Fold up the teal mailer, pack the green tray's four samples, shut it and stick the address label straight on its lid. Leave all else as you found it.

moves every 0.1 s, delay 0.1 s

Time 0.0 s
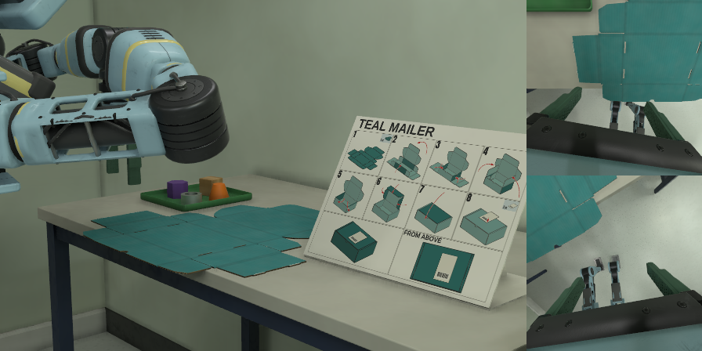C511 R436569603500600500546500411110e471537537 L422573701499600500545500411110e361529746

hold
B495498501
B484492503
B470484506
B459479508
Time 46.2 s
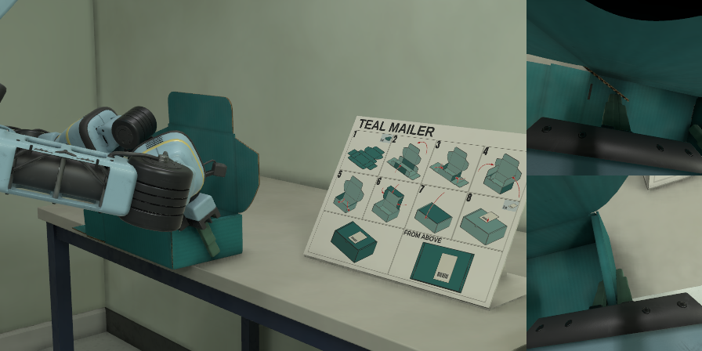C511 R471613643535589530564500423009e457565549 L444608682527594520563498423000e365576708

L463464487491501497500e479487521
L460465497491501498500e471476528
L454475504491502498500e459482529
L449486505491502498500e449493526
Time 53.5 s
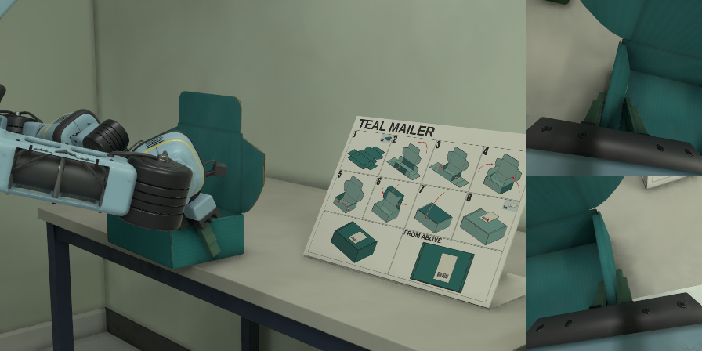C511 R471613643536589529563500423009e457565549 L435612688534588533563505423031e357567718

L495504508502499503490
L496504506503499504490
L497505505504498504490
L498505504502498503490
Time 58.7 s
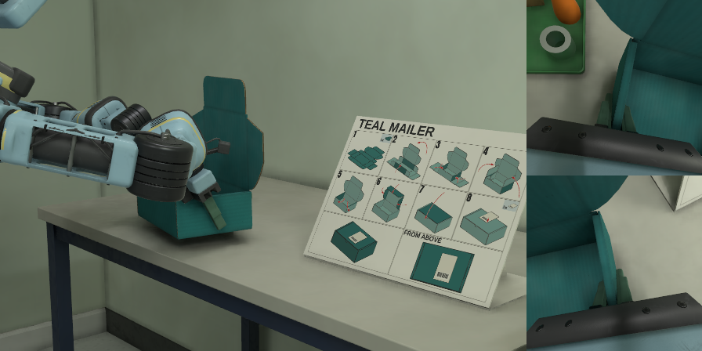C511 R474606670542588521546499411009e455561580 L447609723542588521546499411009e367566763

hold
hold
hold
R498500502 L501501501
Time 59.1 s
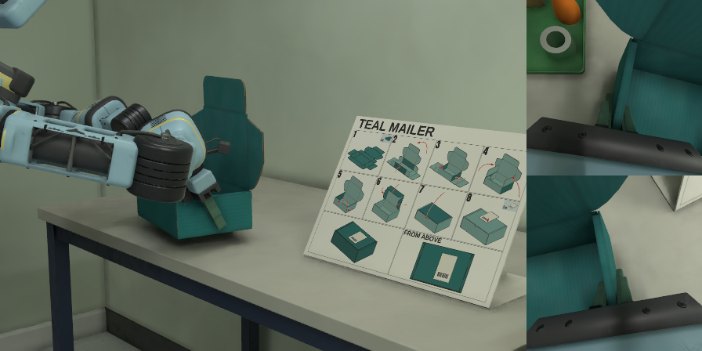C511 R474606670542588521546499411009e455561581 L447609723542588521546500411009e367566764

R497505503501498501500 L500505501
R495510503 L499510501
R495513504 L499512501
R494512504501497501521 L499512501501498500521
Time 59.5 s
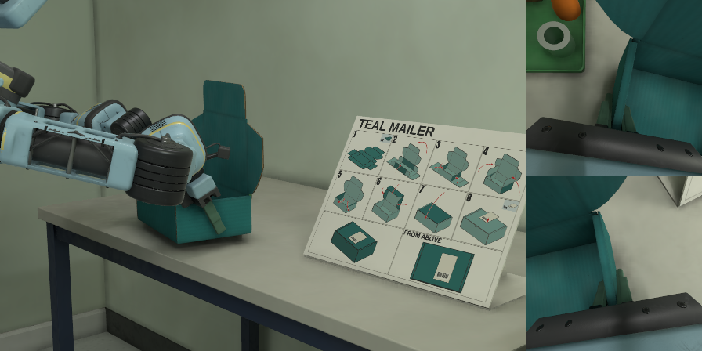C511 R473610670542588521546499411009e455563581 L446612724542588521546500411009e366567764

R495507503 L500508501
R498502502 L500503500500499500500
hold
hold
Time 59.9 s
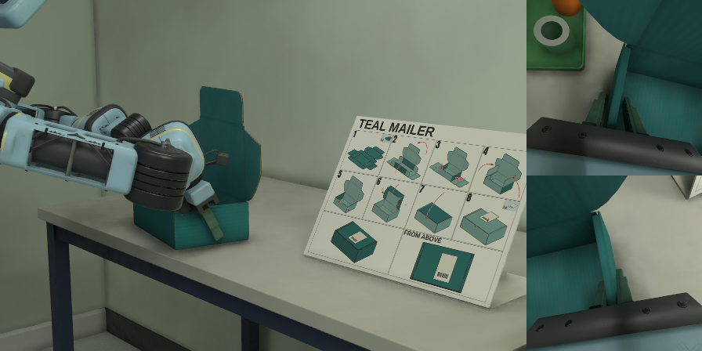C511 R472612671541589522548500412014e454565581 L446614724541588522547500412030e366569763

hold
hold
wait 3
R500499499
hold
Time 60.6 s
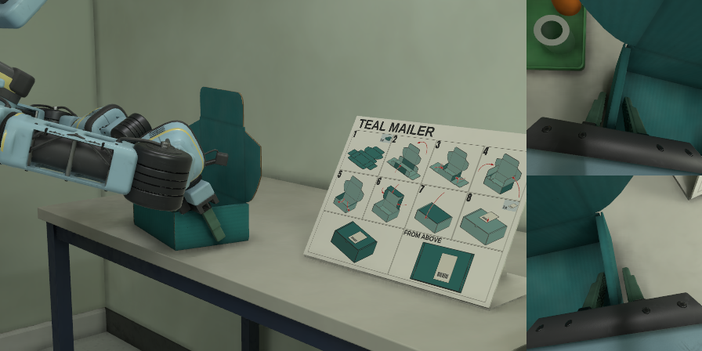C511 R472612671541588523549501413030e454565581 L446614724541588522547500412030e366569763

hold
R500500500
hold
R500497500500498500500 L500497500
R500482500498488501500 L497477499499501502500
R500466500495477502500 L495453499498503504500e505474505
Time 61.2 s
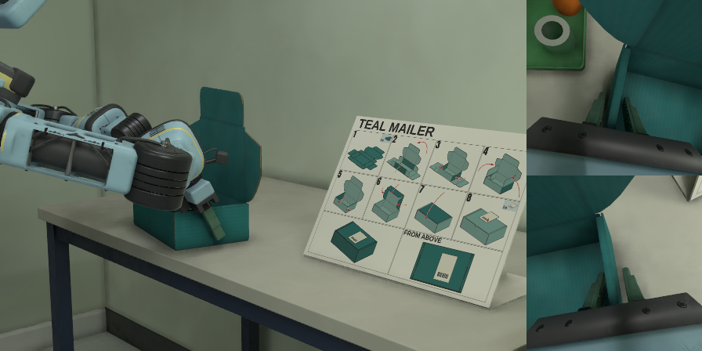C511 R472611671540589524551500414030e454564580 L446613724541589522547500412030e366569763

R499457500494472502500 L492442502498504505500
R500457499494471503500 L488446509498504505500
R502460495494471503500 L483464526498504505500
R506464489494471503500e501477490 L479483544498504506500
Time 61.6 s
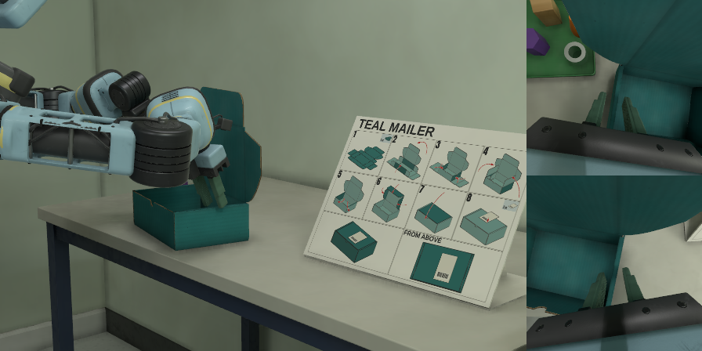C511 R472593670526592530581496442030e456554577 L442590726536592517542501409030e367558766

R512471480494471502500e500479487 L481495554498504506500
R517477473494471502500 L486500557498504505533
R521481471493471503500 L492505558498504505500e472497513
R523480475493471503526 L498509558498504505500e481496508
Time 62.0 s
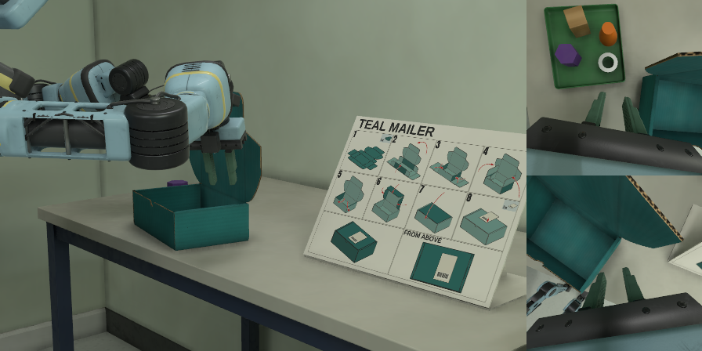C511 R477581661510595529598495482030e456546571 L435588749529595512536501407038e353555775

R527481486494471502500 L505515557498504505500e492500503
R530482496494471502500 L510520554498504504500e502503499
R532483503494473502500 L511521549499503504500e508502497
R531484507494475502500 L511520545499503504500
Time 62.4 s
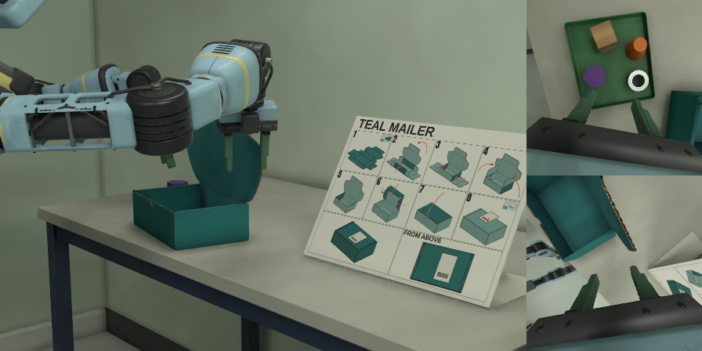C511 R489573656495598521597499525056e456541576 L437595773523597507530500405063e349554777

R523489507496482501500 L509515532499502503500
R511494504498491500500 L504507516500501501500
R503499500
L500499499
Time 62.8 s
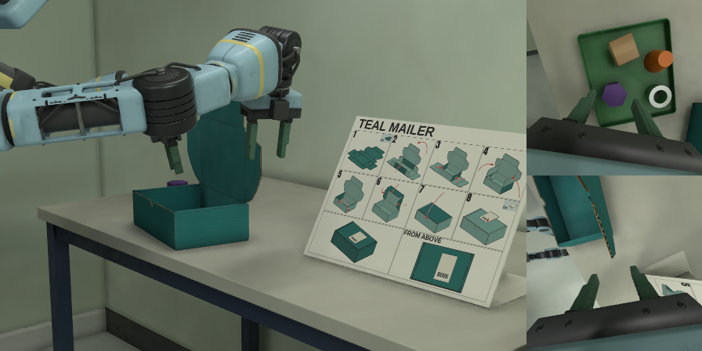C511 R497569658489598515589503545056e457536591 L440600784520598505527499404063e353555775

hold
L502508501500503500500
L503522502500509500500
L502531502500510500500
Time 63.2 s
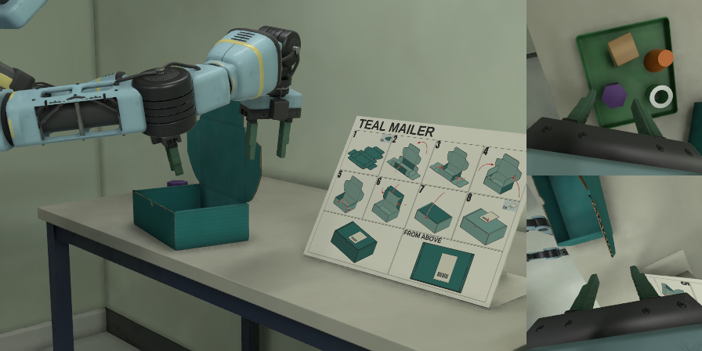C511 R497569658490598515590502544056e457536591 L440602784520598505524500403063e353556775

L501533501
L500525500501502500500
L500512500
L500502500500500500500
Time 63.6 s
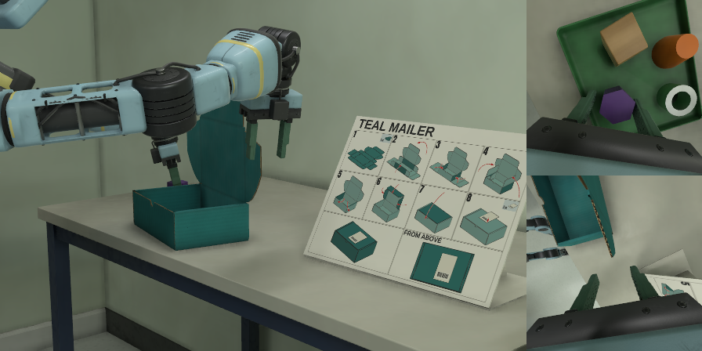C511 R497569658490598515590502544056e457536591 L441614785520598504516500401063e353561774

L500500500
L500500500500500500460
L500500500500500500460
L500500500500500500460
L500500500500500500490
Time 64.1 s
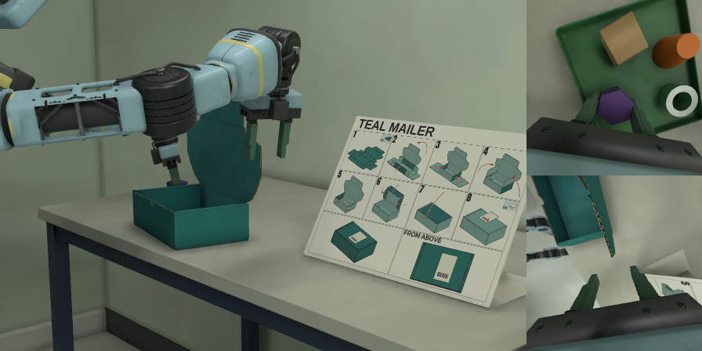C511 R497569658490598515590502544056e457536591 L441614785520598504516500401047e353561773

L500500500500500500490
L500500500500500500490
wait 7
L499499500
hold
hold
hold
L501477500
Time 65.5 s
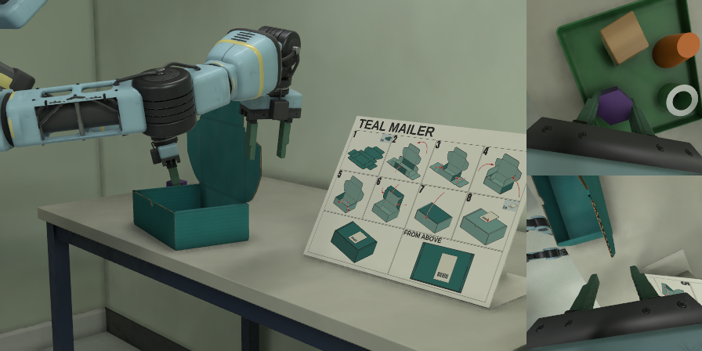C511 R497569658490598515590502544056e457536591 L441614785520598504517500401046e353561774

L500454497e500479504
L496448486500499500500e497478505
L491459472500497500500e493485505
L487472460500496500500e491491505
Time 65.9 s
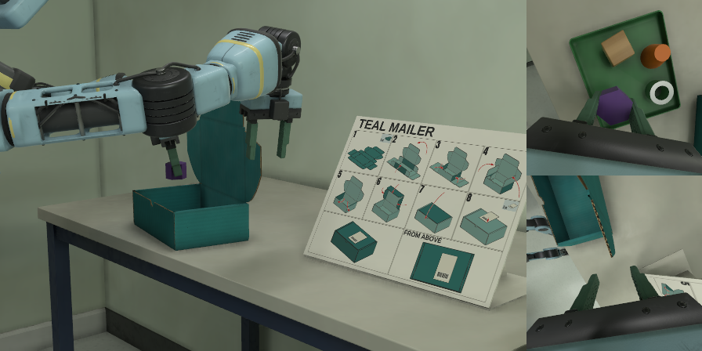C511 R497569658490598515590502544056e457536591 L440599782521598504517500401046e352555775

L486480451499496500500
L487486447499496501500
L491487446499496501500
L499492445499496501500
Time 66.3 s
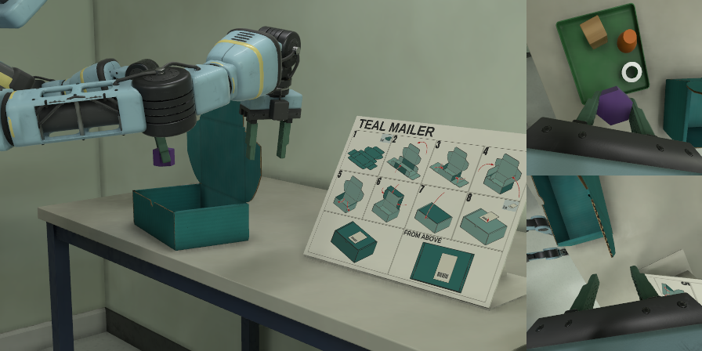C511 R497569658490598515590502544056e457536591 L434589763521598505523500403046e350552776

L507495443499496500500
L514497444500496500500e532498484
L518498446500496500500e537497479
L523500449500495500500e540498474
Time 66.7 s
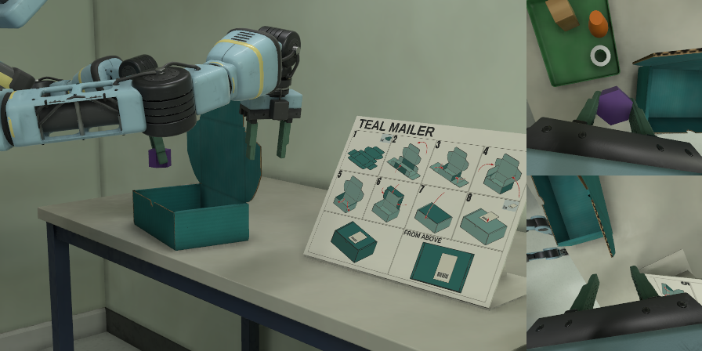C511 R497569658490598515590502544056e457536591 L436587740520598506529500404046e360552772

L527501452499495500500e540499470
L530501453499496500500e540497466
L531500453500496500500
L531501453500496499500
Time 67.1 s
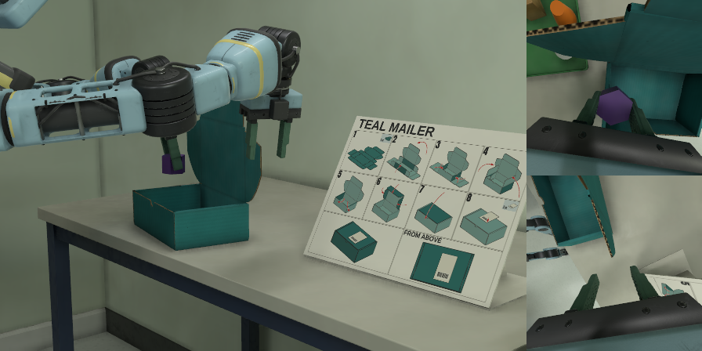C511 R497569658490598515590502544056e457536591 L447587718519598507536500407046e377551759

L531501453500496499500
L531501453500496499500
L531504456500496499500
L527520466
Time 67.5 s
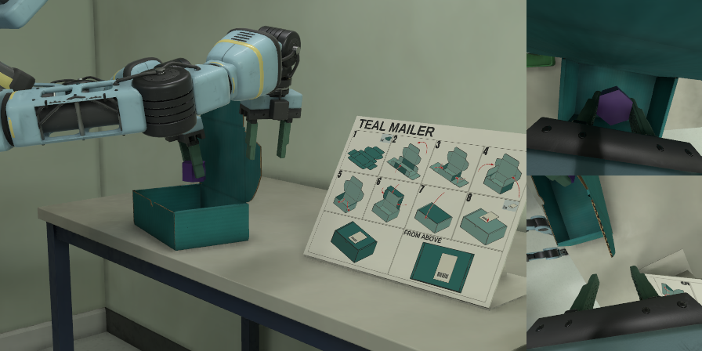C511 R497569658490598515590502544056e457536591 L461587698518598509542500409046e391550740

L522537480500498499500e511511472
L515549494
L510552502
L505544504
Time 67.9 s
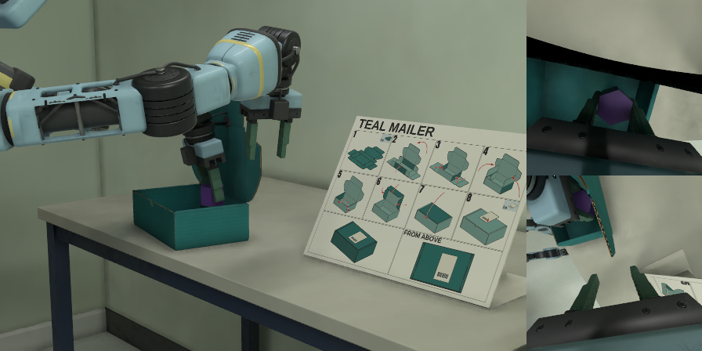C511 R497569658490598515590502544056e457536591 L470600688519598510545500411046e397554726

L502530503500501500515
L500515501
L500506501500500500500
hold
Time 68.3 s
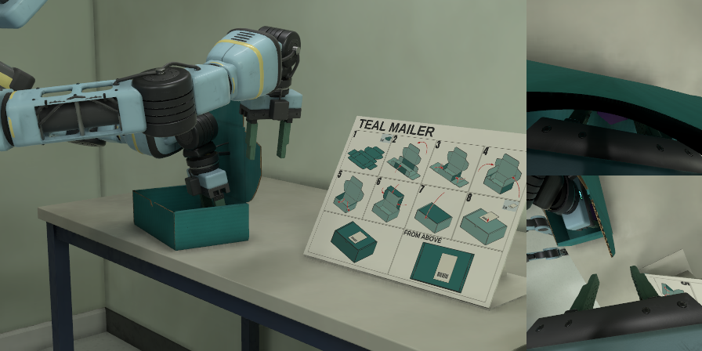C511 R497569658490598515590502544056e457536591 L472614689519598509544500410061e396561725

hold
hold
L497476499500504499500
L495452498500508498500e501475513
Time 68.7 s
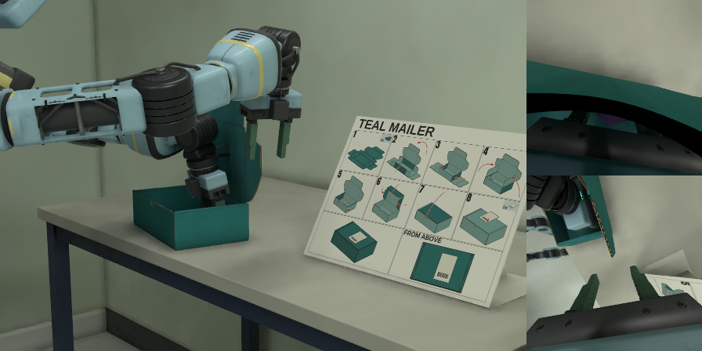C511 R497569658490598515590502544056e457536591 L471614689519598509544500410061e396562725

L493442499500510498500
L489448504500510498500
L481464520500510498500
L473482537501510498500
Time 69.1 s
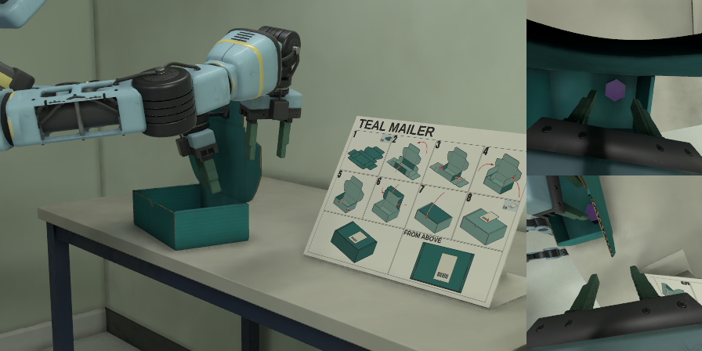C511 R497569658490598515590502544056e457536591 L468591690524597506530499405061e395552732

L468493547501510499500e468501552
L467498548500510499500
L468500547500510499500
L468501547500510499500
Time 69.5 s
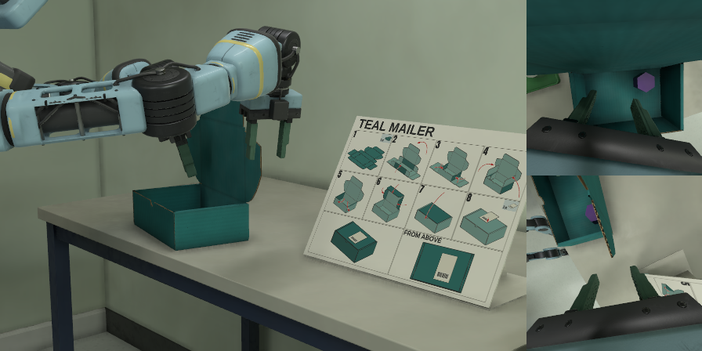C511 R497569658490598515590502544056e457536591 L454587709527596503515499401061e383551752

L468500548500509498500
L468500548500509498500e452500535
L470500549500509499500
L474500550500510499500
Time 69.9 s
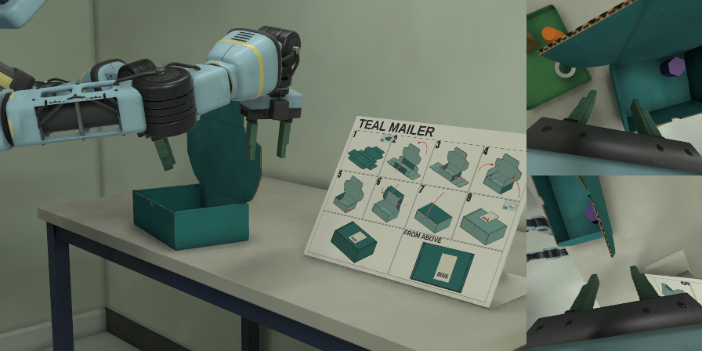C511 R497569658490598515590502544056e457536591 L441587730530595499501499400061e364553769

L481502552501510498500
L490505553501510498507
L508512545500510498500
L526519536500511498500
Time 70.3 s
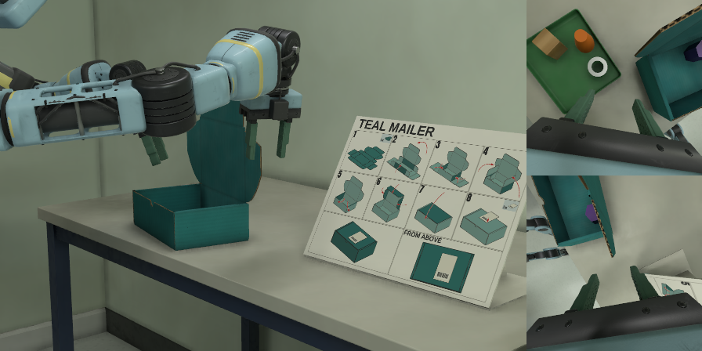C511 R497569658490598515590502544056e457536591 L434589752533594495486499401068e346554778

L540525524501510498500e526508489
L544526515501509498500e533506485
L529517506
L511506501501502499500
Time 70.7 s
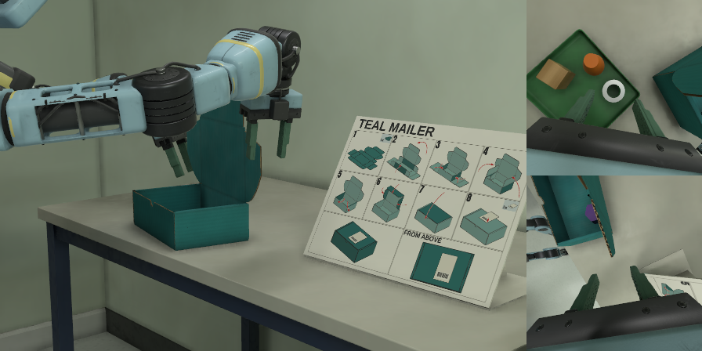C511 R497569658490598515590502544056e457536590 L450599761534593489472499404068e354557774

hold
hold
hold
hold
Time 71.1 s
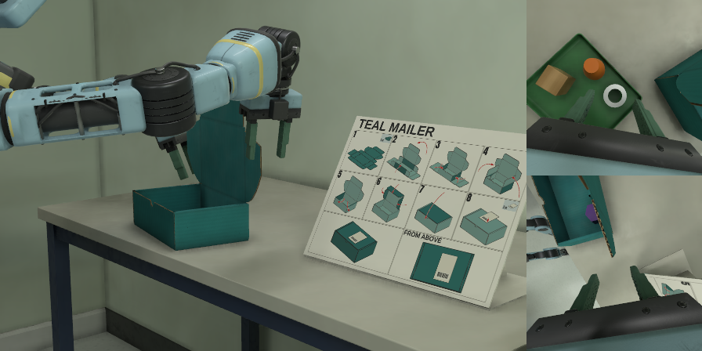C511 R497569658490598515590502544056e457536591 L451599761534593490471500404068e356557773

L501500500
L501500499
L501500499
hold
hold
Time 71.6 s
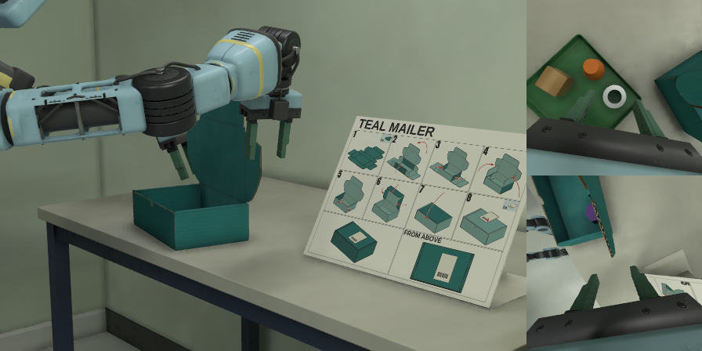C511 R497569658490598515590502544056e457536591 L451599761534593490471500404068e356558773

L501515498
L502531495
L501536496
L500529499
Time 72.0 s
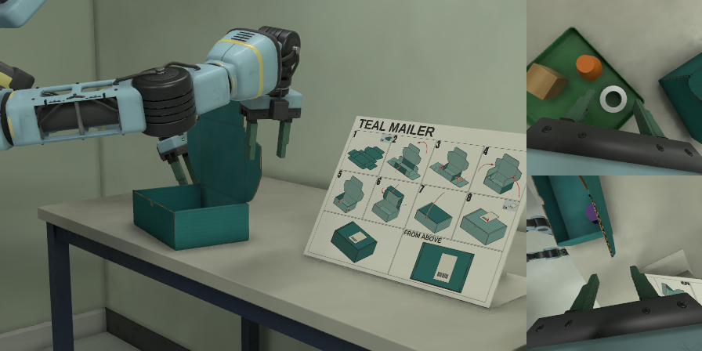C511 R497569658490598515590502544056e457536591 L452608760534593490471500404068e356561772

L500517500
L500506500
hold
L500500500500500500460
